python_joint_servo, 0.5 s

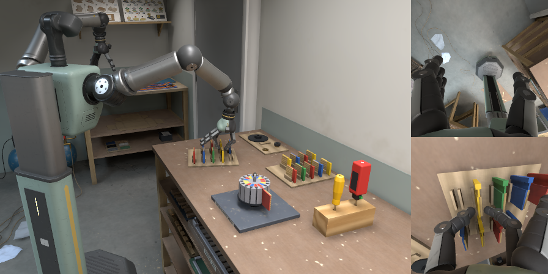R joints -29 119 -8 88 -53 36 -14, 405 -600 71, -7 15 -99, -43 89 16, 15, tips 0 -17 145, 23 103 129, 0 16 146, -23 103 129. L joints 141 12 -144 65 -84 60 -149, 606 238 375, 0 0 -100, 0 -100 0, 126, tips 0 76 145, 23 -74 147, 0 -74 147, -23 -74 147. Torso joints 731. Base. Camera -987 -1121 678, 86 38 -35, 40 -92 -1
right.servo_j([-0.503, 2.083, -0.139, 1.530, -0.926, 0.626, -0.243])
right.gripper.move(0.015)
right.move_thumb(0.000, -0.017, 0.145)
right.move_index(0.023, 0.103, 0.129)
right.move_middle(0.000, 0.016, 0.146)
right.move_ring(-0.023, 0.103, 0.129)
left.servo_j([2.459, 0.209, -2.514, 1.132, -1.462, 1.042, -2.601])
left.gripper.move(0.126)
left.move_thumb(0.000, 0.076, 0.145)
left.move_index(0.023, -0.074, 0.147)
left.move_middle(0.000, -0.074, 0.147)
left.move_ring(-0.023, -0.074, 0.147)
torso.move(0.731)
base.move(0.000, 0.000, 0.000)

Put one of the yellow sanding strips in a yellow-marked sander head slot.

right.servo_j([-0.510, 2.080, -0.136, 1.529, -0.922, 0.622, -0.243])
right.gripper.move(0.002)
right.move_thumb(0.000, -0.010, 0.145)
right.move_index(0.023, 0.103, 0.128)
right.move_middle(0.000, 0.007, 0.145)
right.move_ring(-0.023, 0.103, 0.128)
